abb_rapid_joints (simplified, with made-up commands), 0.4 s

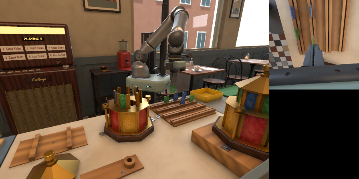R joints -104 42 -74 117 48 60 43, 329 330 153, 0 1 -100, 59 81 0, 2. Torso joints 536. Base. Camera 1059 485 362, -84 -45 -32, -46 89 -2
MoveAbsJ [-104.4,42.0,-73.9,116.6,48.3,60.1,42.7], v10, fine, tool0;
g_MoveTo 1.6;
Set_torso [535.8];
Set_base [0.0,0.0,0.0];

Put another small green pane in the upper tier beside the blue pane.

MoveAbsJ [-93.7,36.3,-74.4,109.9,38.9,65.0,28.9], v300, fine, tool0;
g_MoveTo 0.0;
